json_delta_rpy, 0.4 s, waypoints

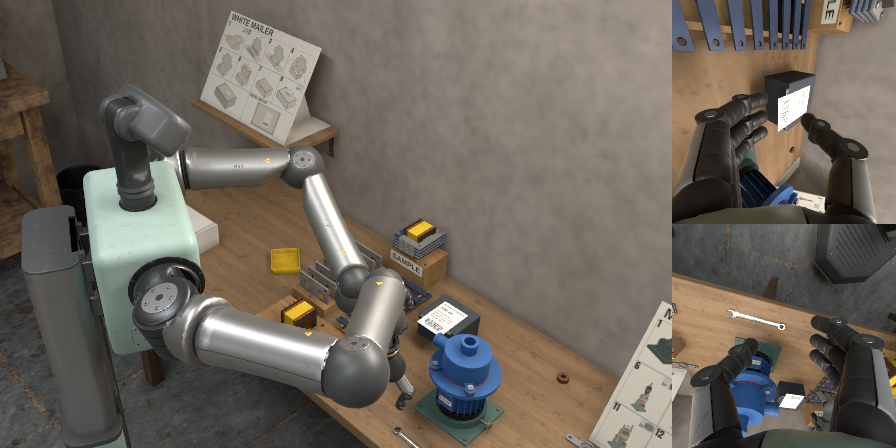R 461 -248 1008, 6 7 -100, -71 71 0, 60, tips 0 -40 145, 23 39 147, 0 38 147, -23 39 147. L 637 45 936, 70 30 -65, 61 23 76, 38, tips 0 29 145, 23 -27 147, 0 -27 147, -23 -27 147. Base. Camera 23 -1166 2160, 28 77 -58, 94 -33 2

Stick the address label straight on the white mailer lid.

{"right": {"position": {"x": -0.1, "y": -0.4, "z": -0.3}, "rotation": {"roll": 0.1, "pitch": 0.0, "yaw": 0.0}, "grip": 0.47, "thumb": {"thumb_x": 0.0, "thumb_y": -0.4, "thumb_z": 0.2}, "index": {"index_x": 0.0, "index_y": 0.5, "index_z": 0.0}, "middle": {"middle_x": 0.0, "middle_y": 0.1, "middle_z": 0.0}, "ring": {"ring_x": 0.0, "ring_y": -0.3, "ring_z": 0.0}}, "left": {"position": {"x": 30.9, "y": -34.6, "z": -32.2}, "rotation": {"roll": 1.5, "pitch": -5.7, "yaw": 2.2}, "grip": 0.27, "thumb": {"thumb_x": 0.0, "thumb_y": -2.2, "thumb_z": -0.1}, "index": {"index_x": 0.0, "index_y": 1.4, "index_z": -0.1}, "middle": {"middle_x": 0.0, "middle_y": 1.4, "middle_z": -0.1}, "ring": {"ring_x": 0.0, "ring_y": 1.5, "ring_z": -0.1}}, "base": {"forward": -0.1, "left": 0.2, "turn_left": 0.0}}
